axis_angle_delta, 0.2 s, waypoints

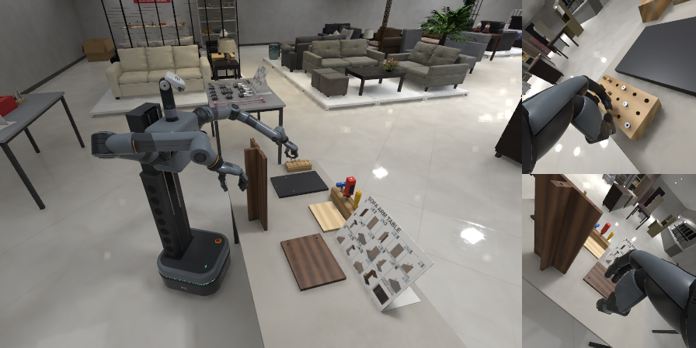R 496 -342 1157, 2 0 -100, 82 58 2, 45, tips 17 16 124, 26 78 124, 6 78 124, -15 78 121. L 614 551 794, -1 0 -100, -100 -6 1, 0, tips 17 -35 107, 25 -55 108, 6 -44 68, -13 -41 61. Base. Camera 831 -1157 1799, -21 80 -56, 97 25 -1

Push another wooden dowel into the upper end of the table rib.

right position: 0.0 0.0 0.0; thumb: 0.0 0.0 0.0; index: 0.0 0.0 0.0; ring: 0.0 0.0 0.0
left position: 0.0 0.0 3.5; rotation: -0.95 0.29 -0.14 0.1; thumb: 0.0 -0.2 -0.1; index: 0.0 0.3 -0.1; middle: 0.0 0.0 0.0; ring: 0.0 0.0 0.0
base: 0.0 0.0 0.0
